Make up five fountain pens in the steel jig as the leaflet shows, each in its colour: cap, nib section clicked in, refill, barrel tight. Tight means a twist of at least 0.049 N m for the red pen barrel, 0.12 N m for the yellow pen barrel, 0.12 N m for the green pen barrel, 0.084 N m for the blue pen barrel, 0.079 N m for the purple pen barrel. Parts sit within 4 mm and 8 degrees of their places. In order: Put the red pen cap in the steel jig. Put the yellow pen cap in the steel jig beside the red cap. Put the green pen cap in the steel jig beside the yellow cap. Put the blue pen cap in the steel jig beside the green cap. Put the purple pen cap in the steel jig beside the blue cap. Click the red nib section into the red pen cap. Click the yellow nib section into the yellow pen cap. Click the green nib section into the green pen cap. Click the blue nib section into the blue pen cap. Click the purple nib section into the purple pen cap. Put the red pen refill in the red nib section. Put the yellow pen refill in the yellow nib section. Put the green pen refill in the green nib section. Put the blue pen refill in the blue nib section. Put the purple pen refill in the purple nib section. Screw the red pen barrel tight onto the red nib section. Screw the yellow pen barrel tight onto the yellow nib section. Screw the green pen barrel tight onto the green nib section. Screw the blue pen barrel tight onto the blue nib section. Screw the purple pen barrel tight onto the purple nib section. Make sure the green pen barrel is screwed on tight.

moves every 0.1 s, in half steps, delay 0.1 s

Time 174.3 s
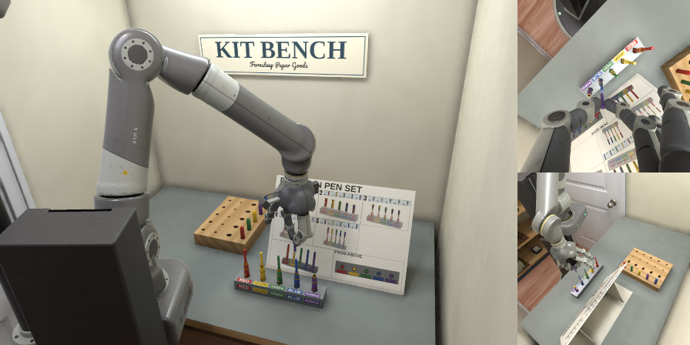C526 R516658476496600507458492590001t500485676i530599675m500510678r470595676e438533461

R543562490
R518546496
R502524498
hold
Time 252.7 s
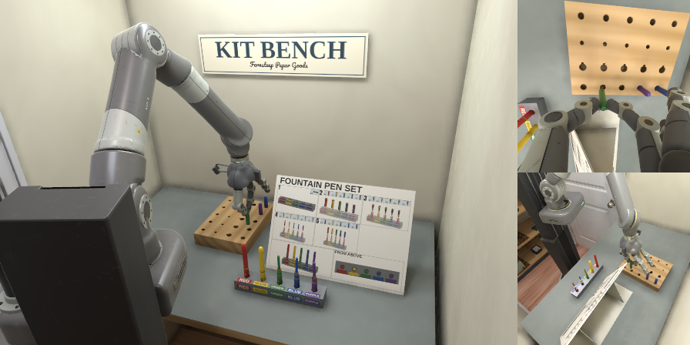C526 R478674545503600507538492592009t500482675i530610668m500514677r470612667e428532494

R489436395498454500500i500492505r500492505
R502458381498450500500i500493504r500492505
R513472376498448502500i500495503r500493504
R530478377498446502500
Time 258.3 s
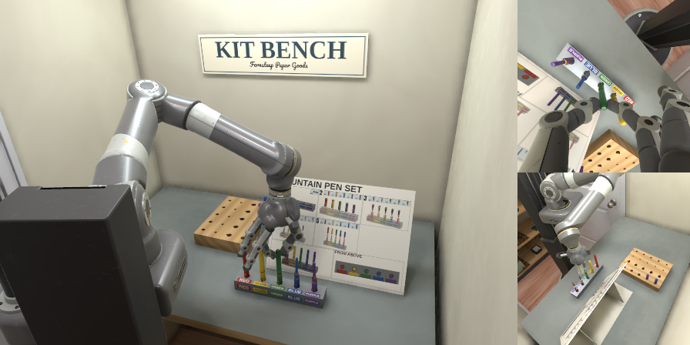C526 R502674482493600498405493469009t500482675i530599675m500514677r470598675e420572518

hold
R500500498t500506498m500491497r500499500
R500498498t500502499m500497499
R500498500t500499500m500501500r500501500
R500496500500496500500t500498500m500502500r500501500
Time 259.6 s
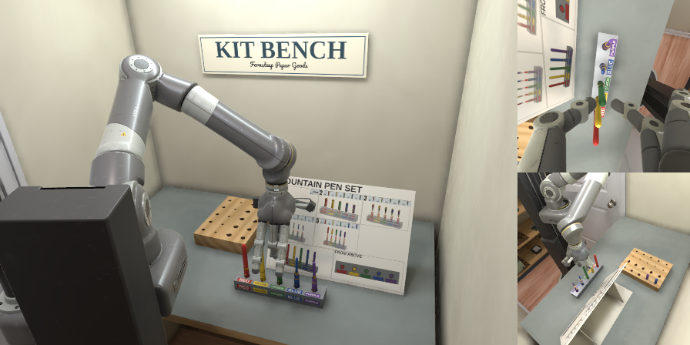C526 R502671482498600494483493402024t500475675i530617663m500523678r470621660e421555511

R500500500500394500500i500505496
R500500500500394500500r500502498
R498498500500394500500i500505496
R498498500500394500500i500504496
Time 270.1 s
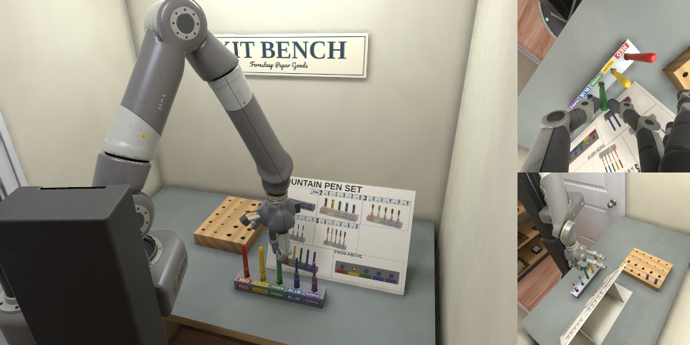C526 R502674482499600507469493595009t500483676i530621660m500516678r470622660e457519464

R500500500500606500500i500492506r500491506
R498500502500606500500i500492505r500493505
R498500500500606500500i500492505r500492505
R500500500498606500500i500492505r500492505
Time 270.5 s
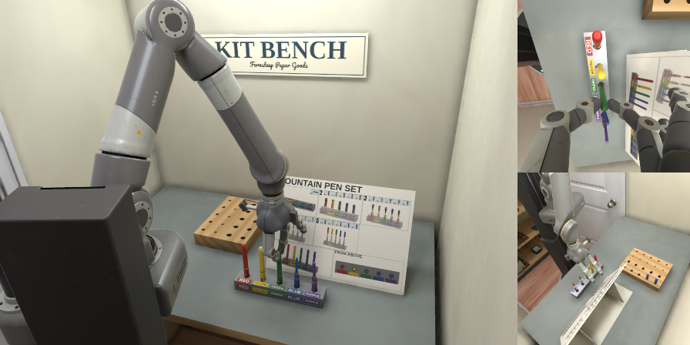C526 R502674482504600506556493582009t500483675i530610668m500515678r470610668e449521473

R500500502498606500500i500492505
R500502502500606498500i500492504m500485494r500495503e445536565
R500502500500606498500i500493503
R500500500500606500500
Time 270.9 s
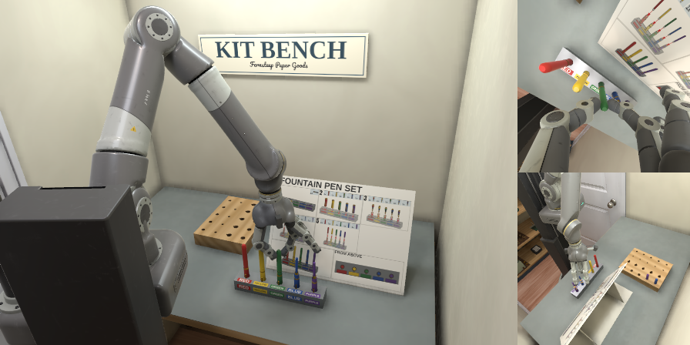C526 R502675482507600500599493514009t500483675i530600674m500515678r470603673e438527486

R500500500500606500500i500497502
R500502500500606500500
R500502500500606500500
R500500500500606500500
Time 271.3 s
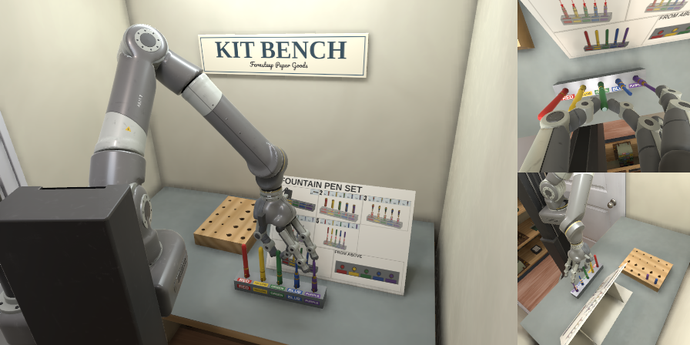C526 R502675482505600495578493437009t500483675i530596676m500515678r470601674e428538499

R502500500500608500500e476566546
R502502500500608500500
R500502500500606500500
R500500500500606500500
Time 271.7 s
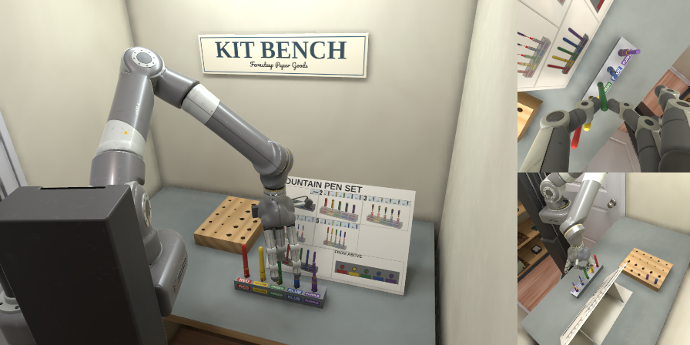C526 R502675482500600493506493400009t500483675i530595677m500515678r470601674e423552509

R500500500500606500500
R500502500500606500500
R500500498500602500500
R500500498500584502500
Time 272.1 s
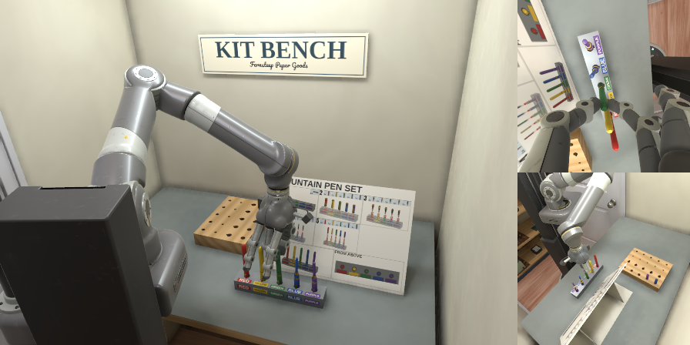C526 R502675482495600495431493428009t500483675i530595677m500515678r470601674e421563514

R500502500502562502500
R502500500500534500500
R500500498500510500500
hold
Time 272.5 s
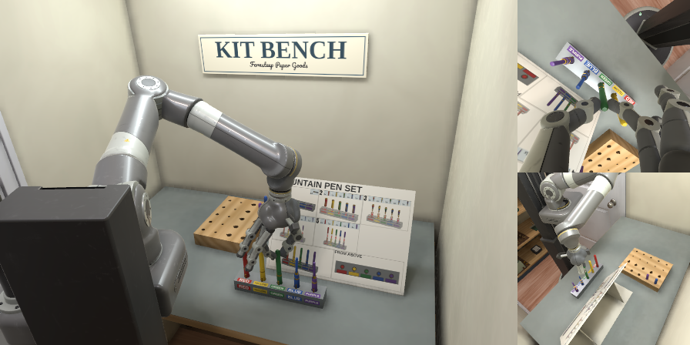C526 R502675482493600499405493469009t500483676i530595677m500515678r470601674e422570517

hold
R500500500
Rt500507498m500488496
Rt500502499m500496499
R500498500t500499500m500501500
Rt500498500m500502500
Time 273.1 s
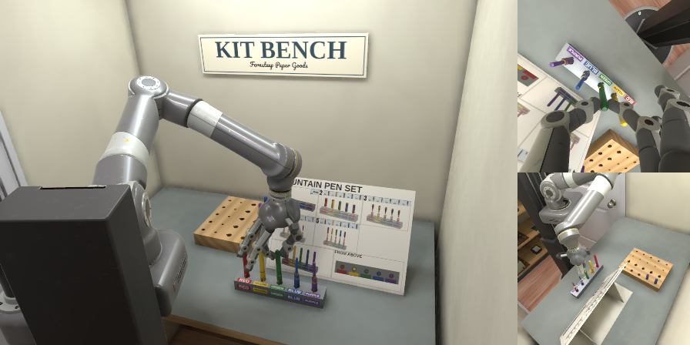C526 R502675482493600499405493469009t500483676i530595677m500516678r470601674e422569517

R500496500500496500500t500497500m500503500
R500490500500476500500t500496500m500504500
R500486500500450500500t500494500i500514492m500505500r500512493
R500488500500422500500i500517491r500514491e495462486
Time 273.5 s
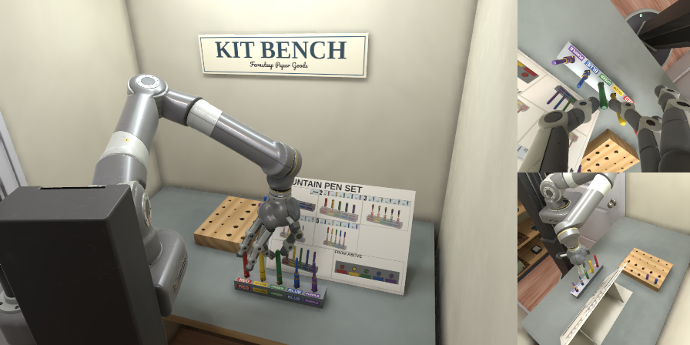C526 R502674482493600499408493462016t500480676i530595677m500519678r470601674e422567516

R500492500500402500500i500516490r500512492e496456482
R500496502500394500500i500514490r500509493e496448478
R500498500500394500500i500511491r500509492
R500500500500394498500i500512490r500509492
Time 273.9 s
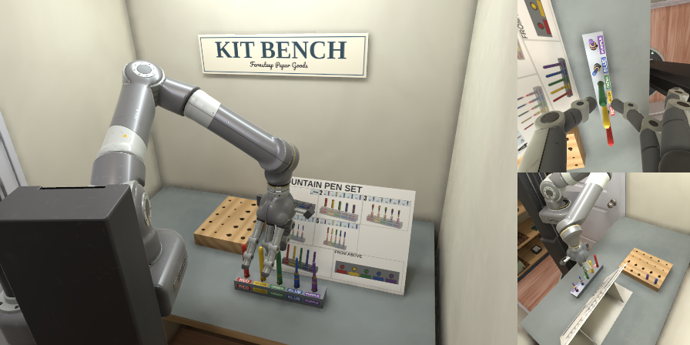C526 R502672482496600494454493411024t500475676i530613667m500523678r470615665e422557512

R498500500500394498500
R498498500500394500500
R500498500500394500500i500504497
R500500498500394500500
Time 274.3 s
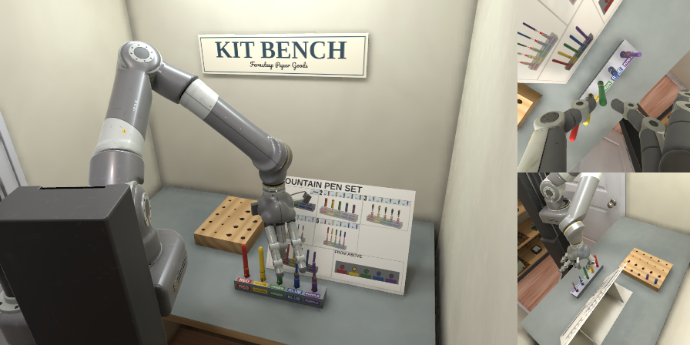C526 R502672482501600493534493406025t500475676i530622660m500523678r470624657e424544504

R498500498500394500500i500502498
R498498500500394500500
R500498500500394500500
R500500498500394500500
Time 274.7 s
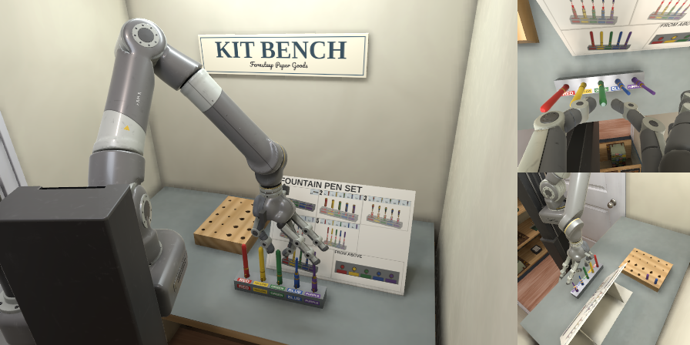C526 R502672482506600497592493462025t500475676i530625657m500523678r470624657e431531492

R500500500500394500500
R500500500500394500500e543468444
R500500498500396500500
R500498498500394500500
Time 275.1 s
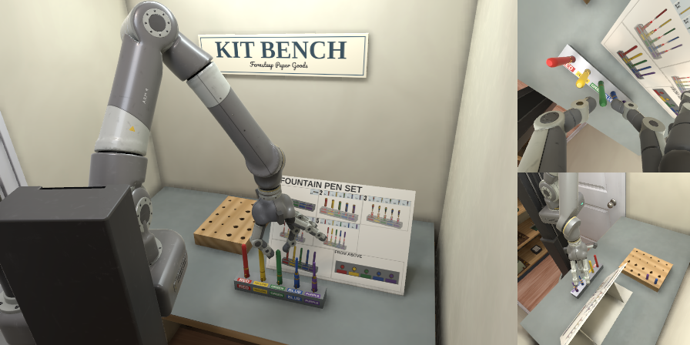C526 R502672482507600502591493542025t500475676i530625657m500523678r470624657e441522479

R500498500500394500500
R500500500500394502500
R500500500500394502500
R502504500500396500500e536498471
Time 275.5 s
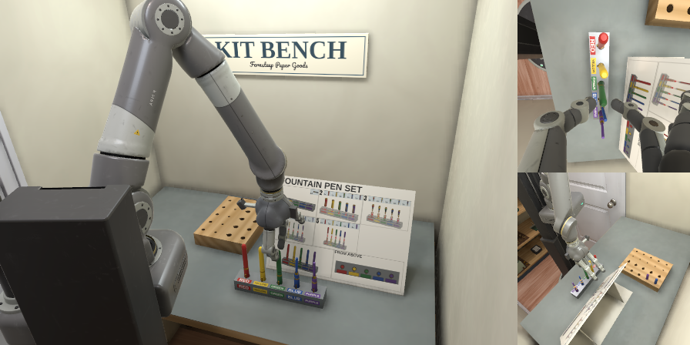C526 R502672482503600506530493595025t500475676i530625657m500523678r470624657e451518468

R502508498502398500500
R500510500500416502500
R502508500500438500500
R500506500500466500500
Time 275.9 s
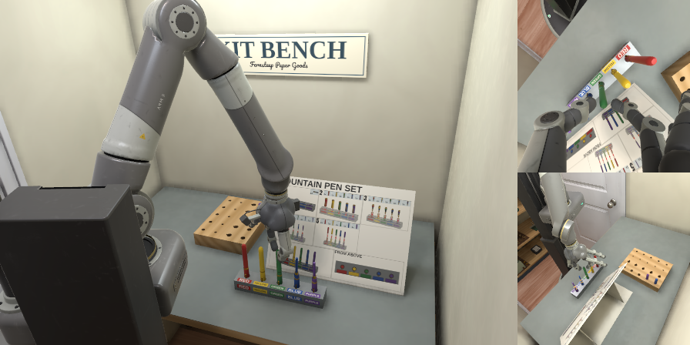C526 R502673482499600507463493593025t500475676i530625657m500523678r470624657e458518462

R498502500
hold
hold
R500502500t500504500m500495500
R500504500500500500500t500505500m500494500
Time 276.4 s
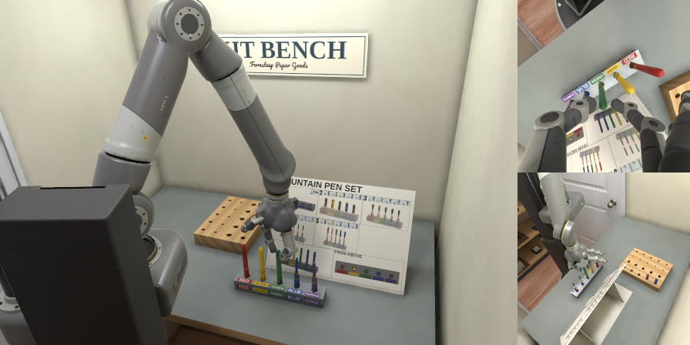C526 R502674482497600506444493583025t500475676i530625657m500523678r470624657e460518461

Rt500505500m500494500
Rt500505500m500494500
Rt500505500m500494500
Rt500505500m500494500
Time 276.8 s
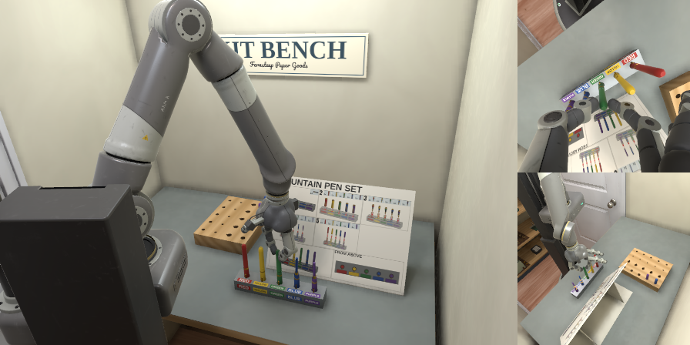C526 R502675482497600506444493583013t500480676i530625657m500516679r470624657e460519461

Rt500508497i500497503m500486494r500498502
R500500500500504500500t500516492i500493506m500473485r500494505
R500502500500526500500t500524488i500493506m500463478r500493506
R500502500500554500500i500492506m500465479r500492506e485502517
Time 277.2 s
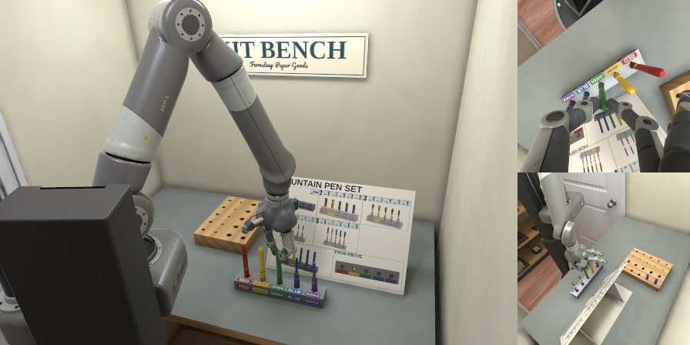C526 R502674482497600506445493583009t500482676i530624658m500514679r470623658e460519461

R498502500500582500500t500524489i500492506m500464480r500492506
R498500500500604500500i500492506r500492506
R500500498500612500500i500492505r500492505
R500500500500612500500i500492505r500492505e460510546
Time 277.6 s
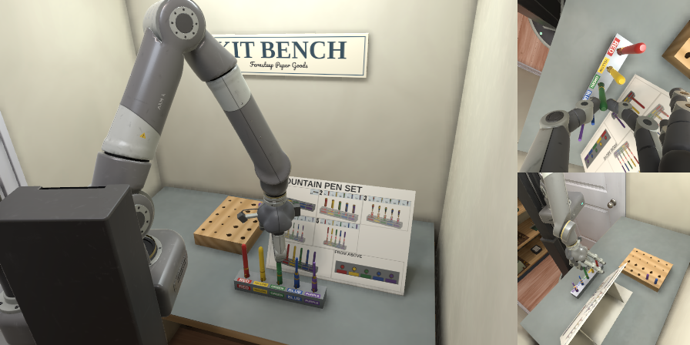C526 R502675482501600507502493600007t500483675i530612667m500513678r470612667e456519466

R498500500500612500500i500492505r500492505
R498500502500612500500i500492505r500492505
R500500500498610500500i500494503r500492504
R500500500498608500500
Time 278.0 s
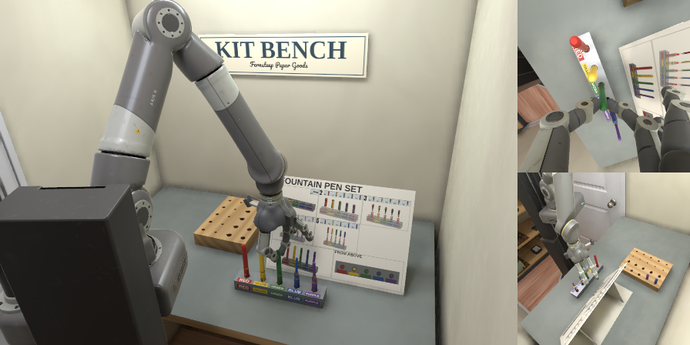C526 R502675482506600504577493563007t500483675i530603673m500513678r470603673e447522476

R498500502500608498500e444538567
R500502500500608498500i500497501r500497501
R500502500500606500500
R500500502500608500500i500496501
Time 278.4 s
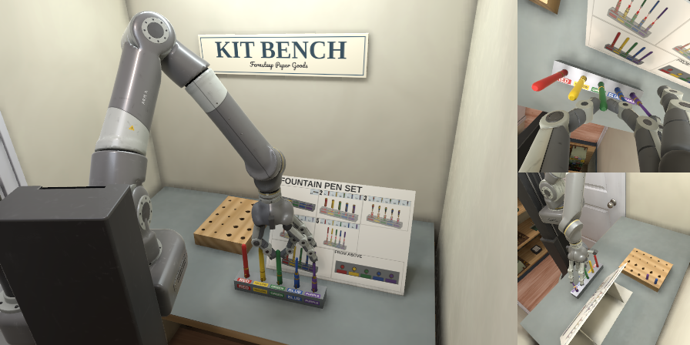C526 R502675482507600498598493484007t500483675i530598675m500513678r470596675e435530491

R500500502500610500500
R500500500500610500500
R502502500500612500500
R502502500500612500500e478568544
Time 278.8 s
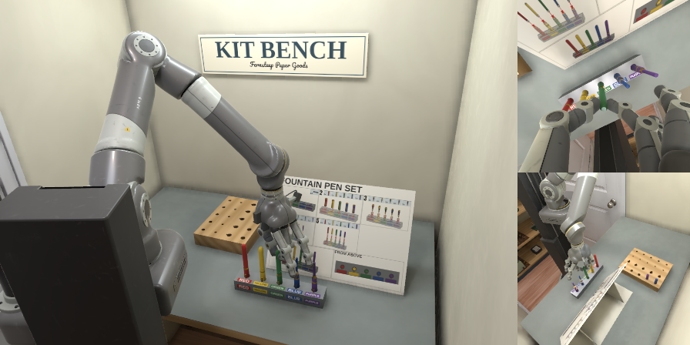C526 R502675482504600494562493422007t500483675i530594676m500513678r470595676e426542503

R500500500500614500500
R500500500500614500500
R502502498500604500500
R500502498500590502500
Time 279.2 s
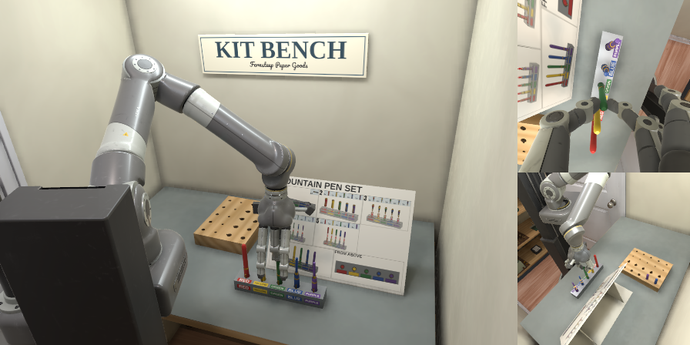C526 R502675482497600494469493405007t500483675i530594676m500513678r470595676e422556511

R498502500500578502500
R500502500500568500500
R500502500500556500500
R500502500500548500500
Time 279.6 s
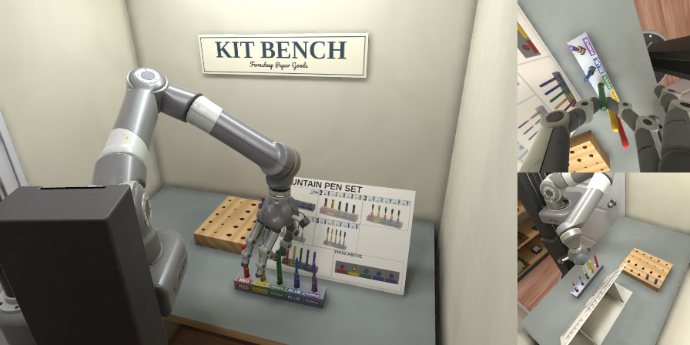C526 R502675482494600496420493441007t500483675i530594676m500514678r470595676e422565515

R500502498500538500500
R500500498500528500500
R500500498500516500500
hold
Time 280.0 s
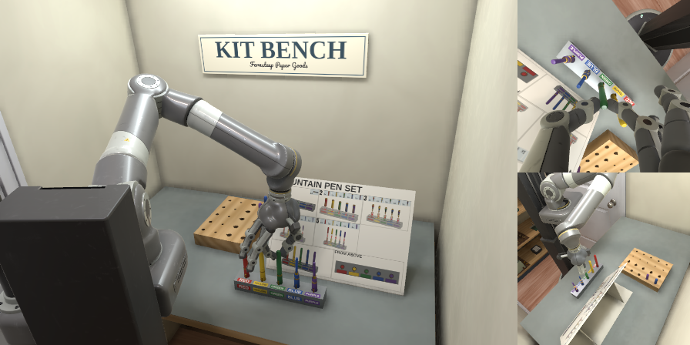C526 R502675482493600499406493467007t500483675i530594676m500514678r470595676e422569516

hold
Rt500521490m500467482
Rt500509496m500484493
Rt500499500m500500501
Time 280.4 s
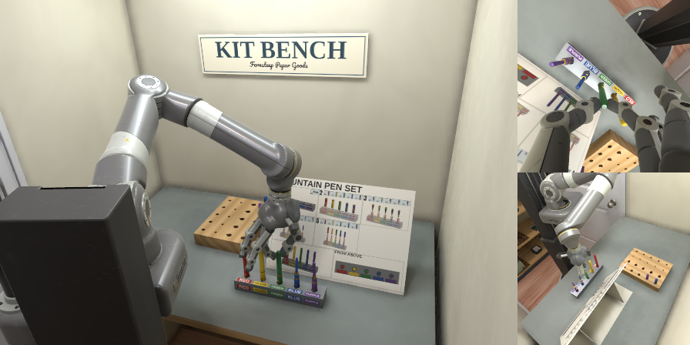C526 R502675482493600499405493469007t500483675i530594676m500514678r470595676e422569516

Rt500498500m500501500
Rt500498500m500501500
Rm500501499
Ri500502499m500501499r500502499
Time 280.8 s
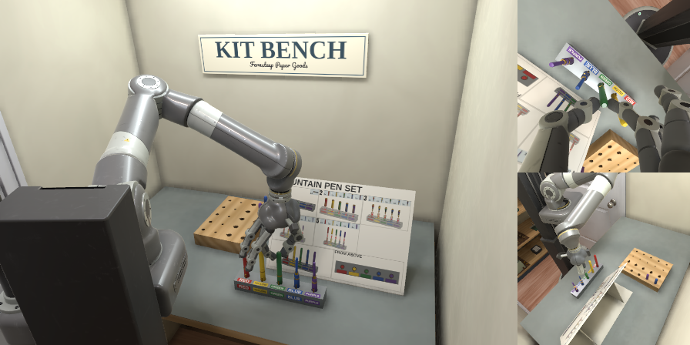C526 R502675482493600499405493469011t500481675i530594676m500516679r470595676e422569516

hold
Ri500504499m500502500r500504498
Ri500514493m500501500r500514492
Ri500517491r500520488
Rt500501500i500524483m500498500r500524484
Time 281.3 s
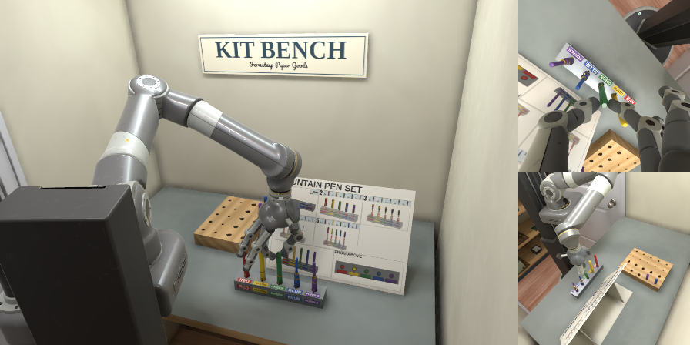C526 R502675482493600499405493469013t500481675i530604672m500517678r470604671e422569516

R500502500t500504500m500495500
hold
R500502500t500499501m500499500
Rt500501499i500500501m500495498r500499500
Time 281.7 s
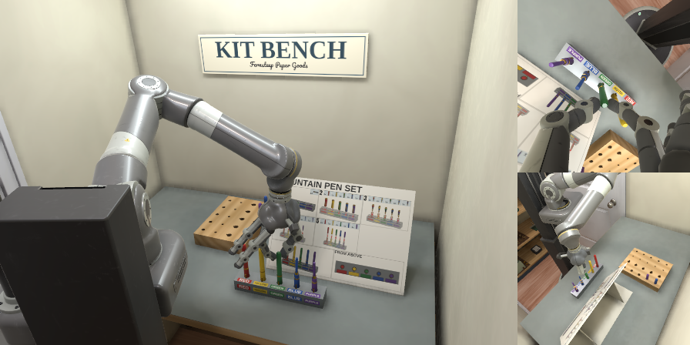C526 R502675482493600499405493469009t500483676i530624657m500515679r470624658e422569517

R500502500500494500500t500504498i500496503m500491496r500494505
R500500500500484500500t500507497i500493506m500489495r500493506
R500500500500480500500i500492506r500492506
R500500500500480500500t500508497i500492506m500488495r500492506
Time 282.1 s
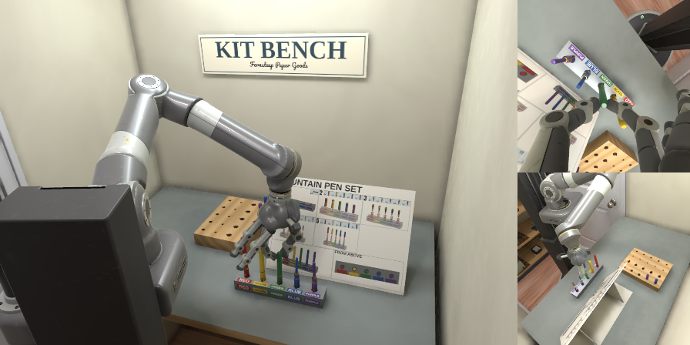C526 R502675482493600498408493462007t500483675i530619661m500513677r470618662e422568516

R500500500500486500500i500492506m500489496r500492506
Ri500492505r500492505
Ri500492505r500492505
Ri500492505r500492505
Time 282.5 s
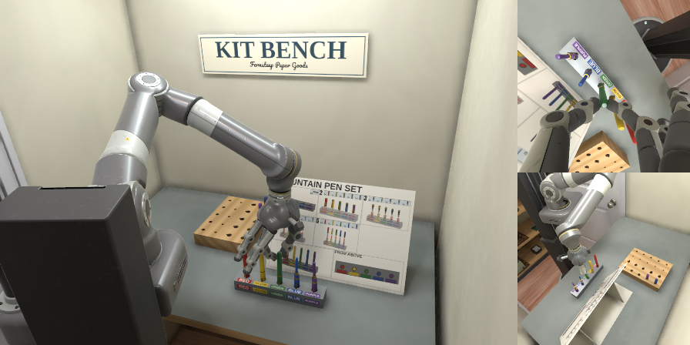C526 R502676482493600498411493455007t500483675i530609668m500513677r470608669e422567516

Rt500507498i500493504m500490496r500493504
R500498500t500503499i500499500m500495498r500499500
Rt500499500i500505497m500501500r500505497
R500498500t500498500m500502500r500506497
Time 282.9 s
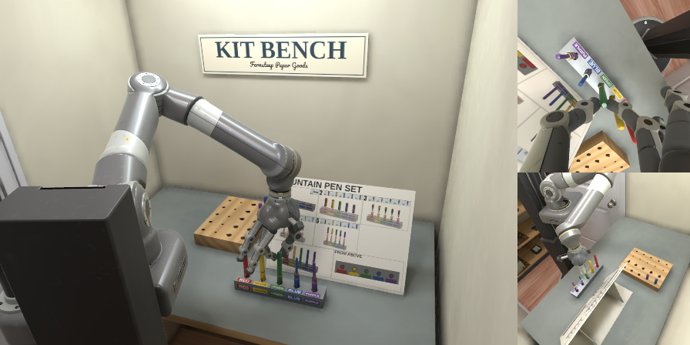C526 R502675482493600498411493455008t500483675i530603671m500514678r470602673e422567516

R500496500t500497500m500503500
R500488500t500496500m500503500
R498474500t500490500i500506496m500510500r500506496
R496460502500498500500t500492500i500511492r500511492
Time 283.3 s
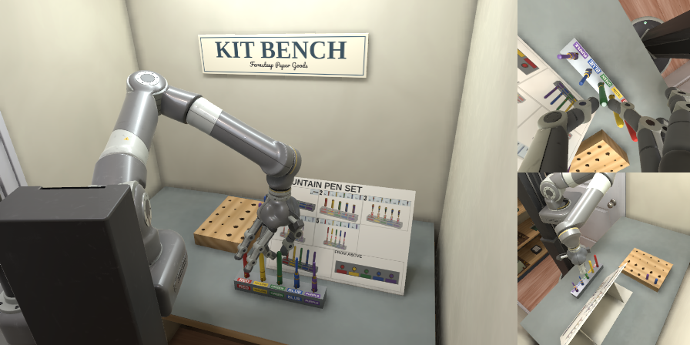C526 R502673482493600498411493455015t500479675i530608669m500518678r470608670e422566515

R492452505500492500500t500494500i500512492m500507500r500513491
R471462519500482500500i500509493r500510492
R443478539500470500500t500498500i500506495m500502500r500507494e426480484
R419492557498454500500
